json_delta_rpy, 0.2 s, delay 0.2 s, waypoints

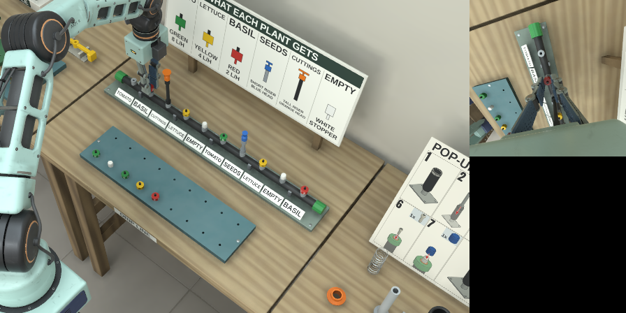R 620 224 81, -1 0 -100, 100 1 -1, 17. Base. Camera -144 -575 1290, 49 33 -81, 62 -78 6

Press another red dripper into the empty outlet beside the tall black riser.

{"arm": {"position": {"x": 0.0, "y": 0.0, "z": -26.0}, "rotation": {"roll": 0.0, "pitch": -0.3, "yaw": 0.3}, "grip": 0.00}, "base": {"forward": -0.4, "left": 0.0, "turn_left": 0.0}}
